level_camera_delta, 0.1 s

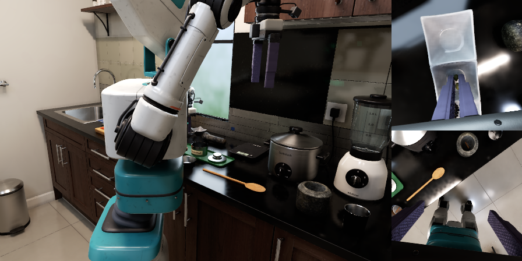R 201 79 797, 0 100 0, 6 0 -100, 128. L -41 484 1553, 0 100 0, 50 0 -86, 8. Base. Camera 511, 1 29 96, 100 -2 0

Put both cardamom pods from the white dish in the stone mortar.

R500500500 L500500500500500500497 B500500500
